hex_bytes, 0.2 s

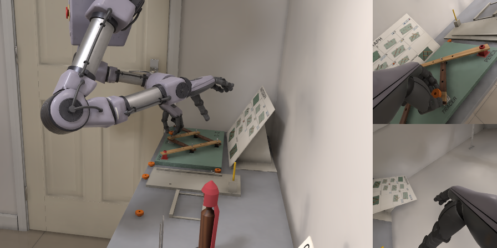R 112 344 1278, 65 71 27, 44 -64 63, 96, tips 15 -12 123, 26 105 124, 5 106 125, -16 106 122, -40 102 103. L -31 619 1766, 0 100 0, -93 0 37, 19, tips 15 -30 124, 22 -64 125, 5 -64 125, -12 -43 55, -28 -40 51. Base. Camera 690, 2 31 95, 100 -6 0

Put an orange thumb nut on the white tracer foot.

80080080080080080000080080080080080080080080080080080080080080080080280183B800800800F4A800800800800800800800800800800800800800800800800800800
